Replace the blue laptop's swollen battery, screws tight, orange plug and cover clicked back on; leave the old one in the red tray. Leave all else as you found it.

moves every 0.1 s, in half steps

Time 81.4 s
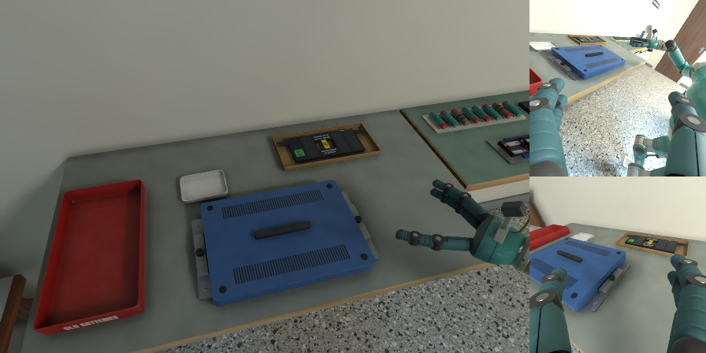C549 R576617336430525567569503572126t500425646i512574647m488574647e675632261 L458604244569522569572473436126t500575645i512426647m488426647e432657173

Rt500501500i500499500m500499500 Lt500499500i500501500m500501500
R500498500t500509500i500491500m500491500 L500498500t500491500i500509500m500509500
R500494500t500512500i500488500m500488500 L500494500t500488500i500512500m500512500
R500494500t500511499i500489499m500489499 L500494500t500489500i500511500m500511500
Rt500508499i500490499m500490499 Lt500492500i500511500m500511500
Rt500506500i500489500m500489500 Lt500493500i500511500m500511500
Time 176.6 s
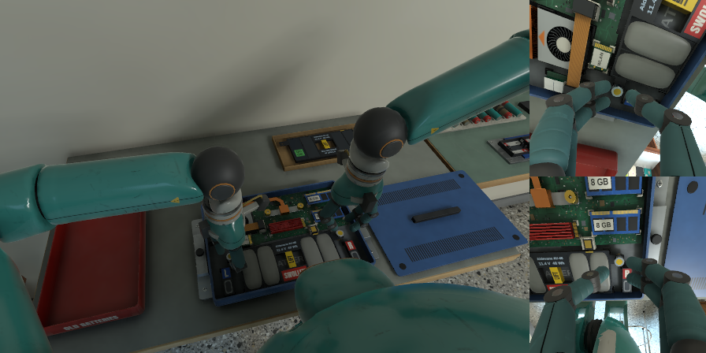C549 R542630338500600500597500524021t500480646i512519647m488519647e609540347 L486635323500600501540501408018t500519645i512483646m488483646e416571298

L498508500498604500500
L498508500500580500500
L500504500500540500500
hold
hold
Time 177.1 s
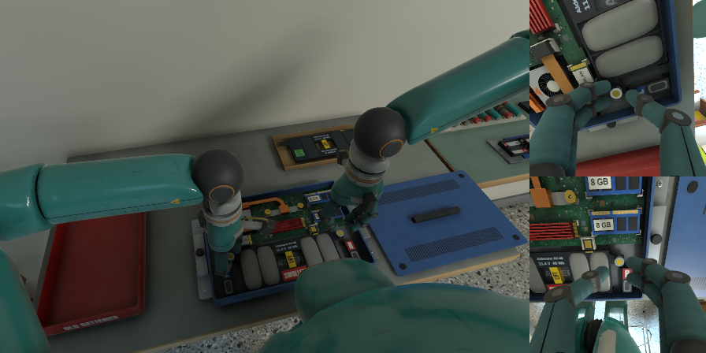C549 R542630338500600500597500524021t500480646i512519647m488519647e609540347 L486637323500600500485500401018t500519645i512483646m488483646e416570298

hold
Lt500496500i500504500m500504500
hold
Lt500496500i500504500m500504500
Lt500496500i500504500m500504500
Lt500496500i500504500m500504500
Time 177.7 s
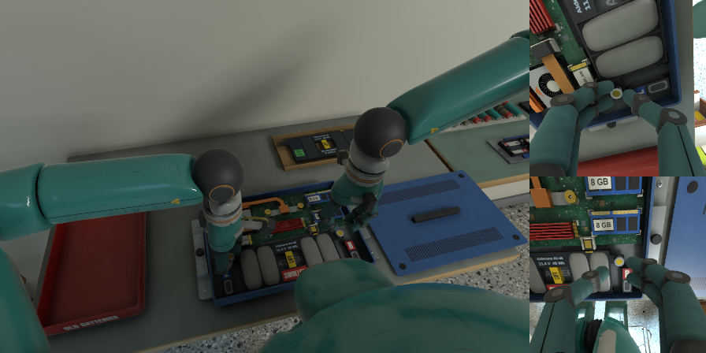C549 R542630338500600500597500524021t500480646i512519647m488519647e609540347 L486637323500600500485500401010t500514645i512487646m488487646e416570298

Lt500496500i500504500m500504500
Lt500501500i500499500m500505500
Lt500499500i500501500m500501500
Lt500496498i500504498m500502499
Lt500494498
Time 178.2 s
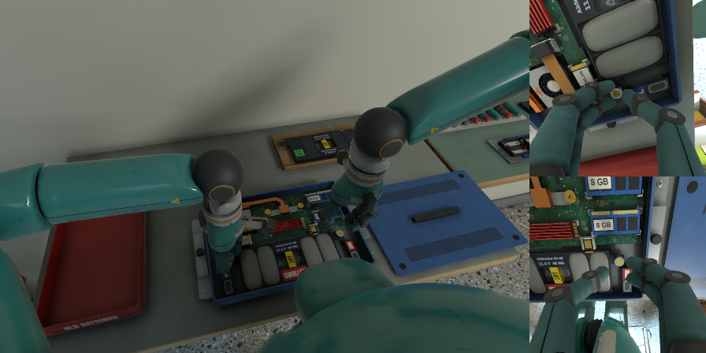C549 R542630338500600500597500524021t500480646i512519647m488519647e609540347 L486636323500600500485500401007t500513646i512488647m488490647e416570298

hold
Lm500502499
Li500504499
hold
L500500500500474500500e500496500
L500500500502428500500
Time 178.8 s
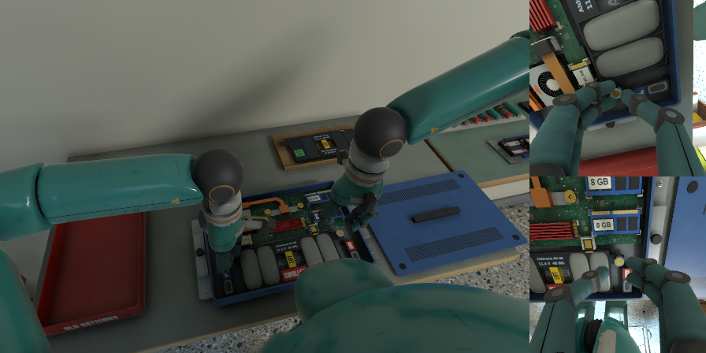C549 R542630338500600500597500524021t500480646i512519647m488519647e609540347 L486636323500600500493500400005t500512645i512489647m488490646e416570298

L502500500502396500500
L501502502500386500500t500495498m500502499
L501502502500384500500t500494498i500505498m500503499
L501500502500384500500
L501500502500382500500
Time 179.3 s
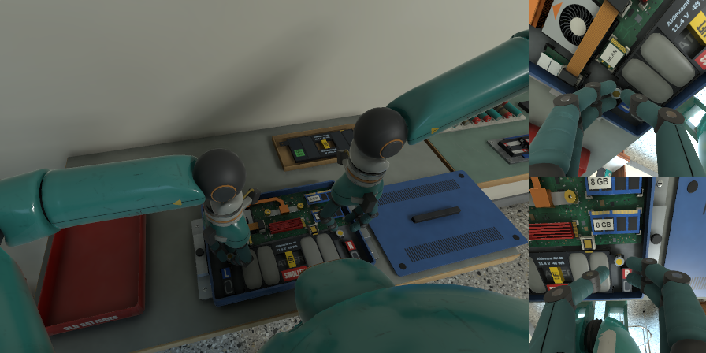C549 R542630338500600500597500524021t500480646i512519647m488519647e609540347 L486636323500600500582500443004t500512645i512490646m488491646e416574297

L500502502500384500500i500503499m500502499e500510500
L499502504502384500500t500495498
L499500504502384500500
L497500503500384500500
L497502503500384500500
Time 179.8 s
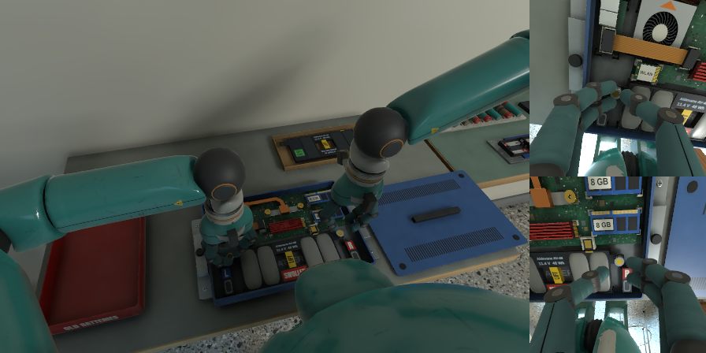C549 R542630338500600500597500524021t500480646i512519647m488519647e609540347 L486636324500600500588500547003t500511645i512491646m488491646e416578297

L498502501500384502500
L498502501500384502500
L498502501500384500500
L496502499502386500500
L498500500502384500500e501512494
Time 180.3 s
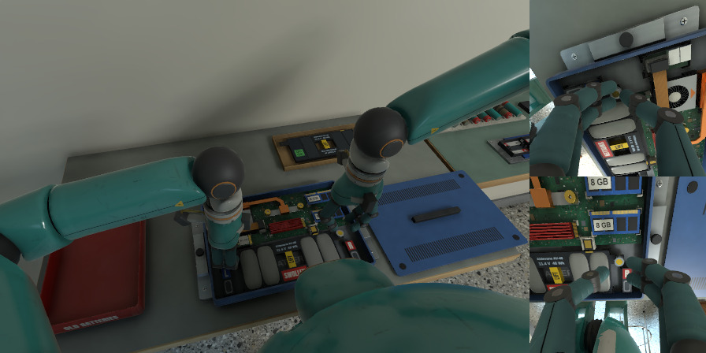C549 R542630338500600500597500524021t500480646i512519647m488519647e609540347 L486636324500600500499500600003t500511645i512491646m488491646e417583296

L498500500500384500500
L498502500500384500500
L499502498500384500500i500503499
L499502498500384500500
R500500500 L500502498500384500500
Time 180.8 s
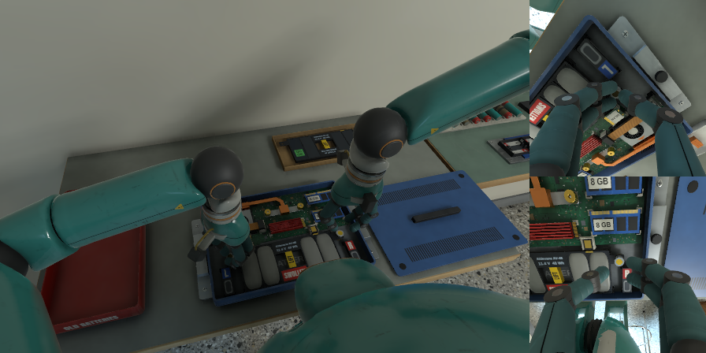C549 R542630338500600500597500524021t500480646i512519647m488519647e609540347 L485636324500600500411500545001t500509644i512491646m488491646e417588294

L500502498500412500500
L500502500500456500500
hold
hold
hold
Lt500501500i500499500m500499500
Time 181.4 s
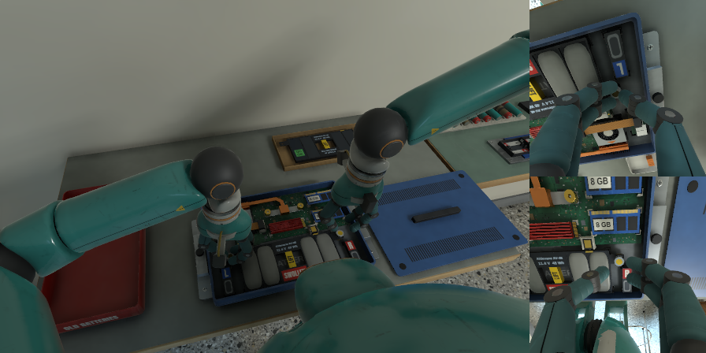C549 R542630338500600500597500524021t500480646i512519647m488519647e609540347 L485636324500600500400500505001t500509644i512491646m488491646e418590293

Lt500506501i500494501m500494501
Lt500509501i500491501m500491501
Lt500509501i500490501m500491501
hold
Li500497500
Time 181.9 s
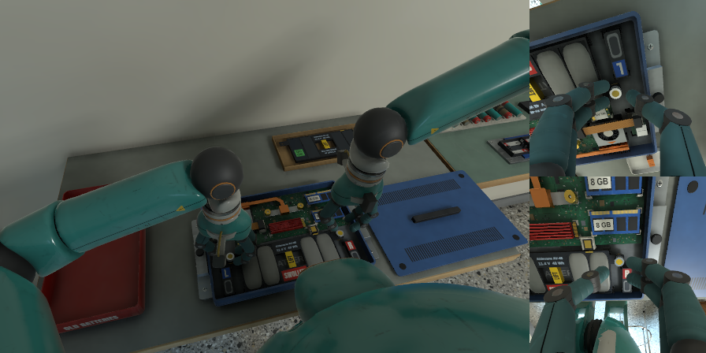C549 R542630338500600500597500524021t500480646i512519647m488519647e609540347 L485636324500600500400500506021t500519645i512481647m488482647e418590293

hold
hold
L500494500
L500488500500508500500
L500488500500544500500
L500492502500586500500
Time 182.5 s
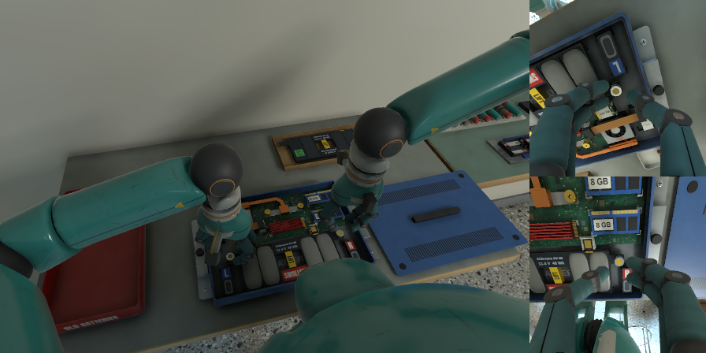C549 R542630338500600500597500524021t500480646i512519647m488519647e609540347 L485634324500600500404500529022t500520645i512481647m488481647e418589294

L501494502500604500500
L501494502500608500500
L502494500500608500500
L500492500500608500500
L500492500500608500500
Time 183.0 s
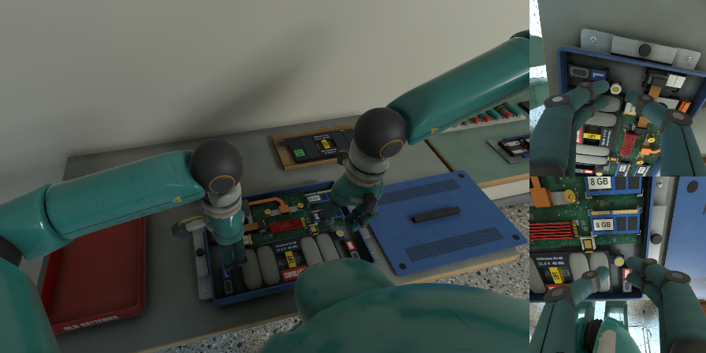C549 R542630338500600500597500524021t500480646i512519647m488519647e609540347 L486632324500600500474500597022t500520645i512481647m488481647e417583296

L502492500498608500500
L502492500498608500500
L502494500500608500500
L502494499500608500500
L502492499500606500500
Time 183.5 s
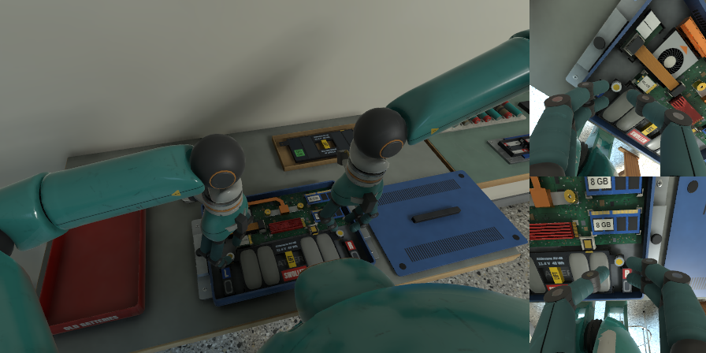C549 R542630338500600500597500524021t500480646i512519647m488519647e609540347 L486630324500600500568500573022t500520645i512481647m488481647e417578297

L500492498500606500500
L500494498500600500500
L500496500500564500500e497484503
hold
hold
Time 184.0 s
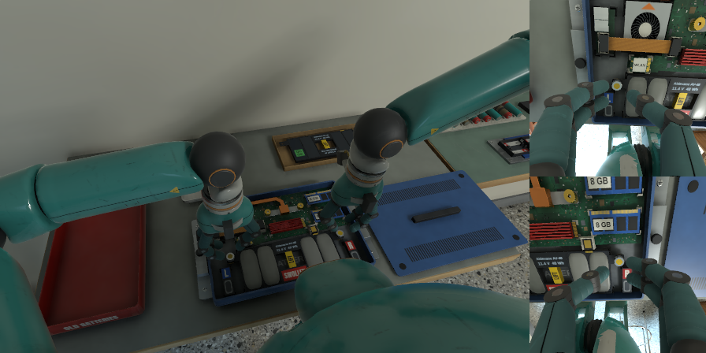C549 R542630338500600500597500524021t500480646i512519647m488519647e609540347 L486629324500600500597500523022t500520645i512481647m488481647e416575298

L500500500500500500500
hold
R501500504t500496500i500504500m500504500 L504502499t500504500i500496500m500496500
R506498526t500488500i500512500m500512500 L522504493t500513500i500488500m500488500
R509496554t500480500i500520500m500520500 L542508488500500502500t500520500i500480500m500480500
R515496580t500475500i500525500m500525500 L557510487t500525500i500475500m500475500
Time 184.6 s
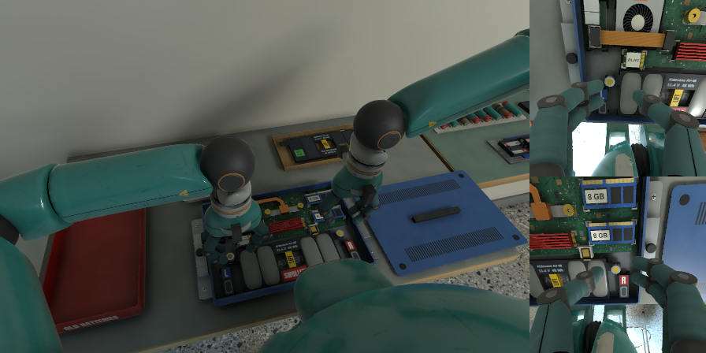C549 R543630344500600500597500524042t500470646i512529647m488529647e611540347 L491630323499600500597501523043t500531646i512471647m488471647e420576301

R518494595t500473500i500527500m500527500 L561510486t500526500i500473500m500473500
R518496601t500475499i500526499m500526499e511504499 L557510485t500525500i500475500m500474500
R520498602t500483499 L546508489i500483499m500483499
R518498603m500509499 L527504492500500500500
R518500601502500499500t500497500
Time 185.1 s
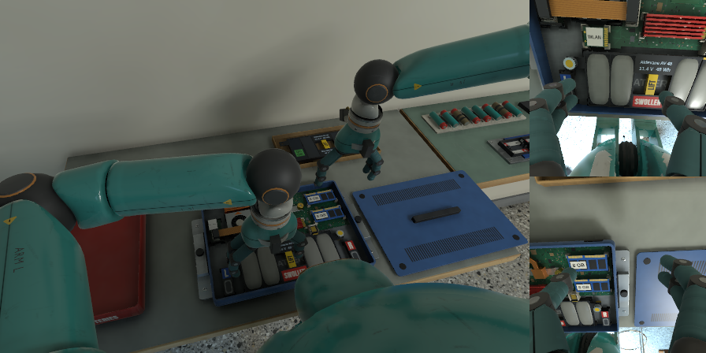C549 R549629371500600499597500524107t500437645i512561647m488561647e614543347 L504632319499600500597501523107t500563646i512439647m488439647e431580309

R518500603
R520502602
R518502601
R518502601
R519506597502498499500
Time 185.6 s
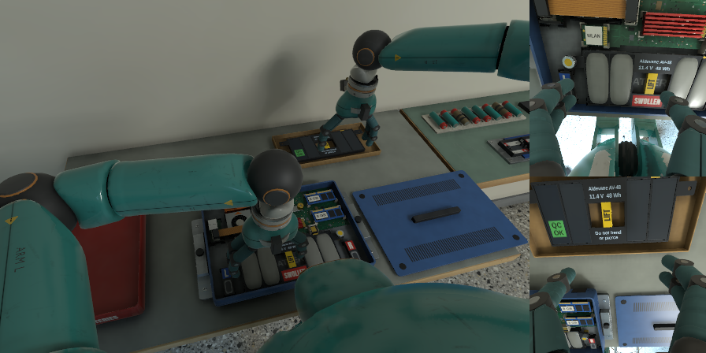C549 R554629399501600499597499524109t500436645i512562647m488562647e606550350 L504632319499600500597501523109t500564646i512438646m488438646e431580309

R517514589
R510526558
R505536528
R503526511
hold
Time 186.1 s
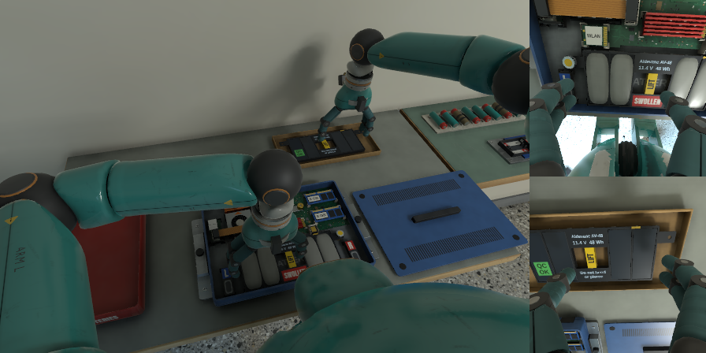C549 R557635412501600500597499525109t500436645i512562647m488562646e597559352 L504632319499600500597501523109t500564646i512438646m488438646e431580309

hold
hold
L500502500
R500504500 L500506502
R500510500 L501510502
R502512500 L502512500
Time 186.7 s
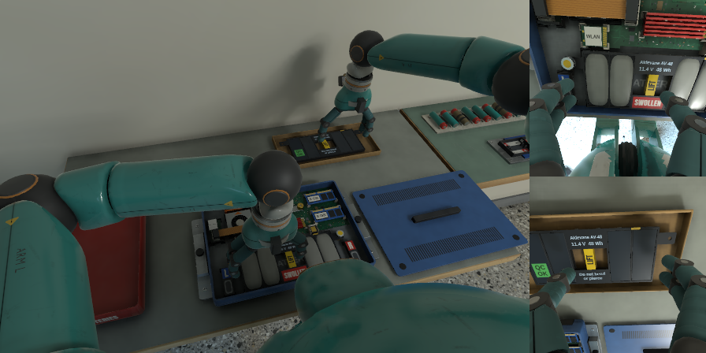C549 R557636412501600500597499525109t500436645i512562647m488562646e597559352 L504634320499600500597501523109t500564646i512438646m488438646e431580309

R501512502500502500500 L502510500
R501512502 L501510502
R502512500 L500510502
R502510500500500498500 L500510500
R502510500 L502510500
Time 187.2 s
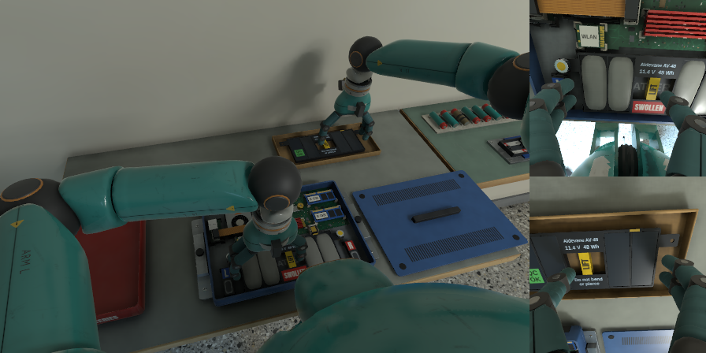C549 R558639413502600501597498524109t500436645i512562647m488562646e596561352 L504636320499600500597501523109t500564646i512438646m488438646e431582308

R500512500 L502510500
R502512500 L500510500
R502510500 L500510500
R502510500 L500512500
R500512500 L502512500
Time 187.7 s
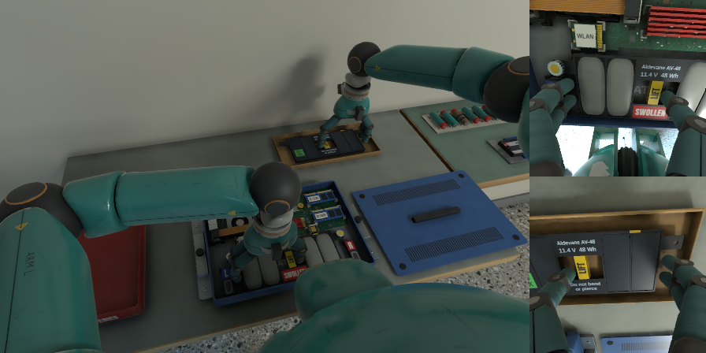C549 R558642413502600501597498524109t500436645i512562647m488562646e596563352 L505639320499600500597501523109t500564646i512438646m488438646e431584308

R500512502 L502510500
R500510502 L500512500
hold
R500502502 L500500502500500500500
L500500502500500502500t500501499
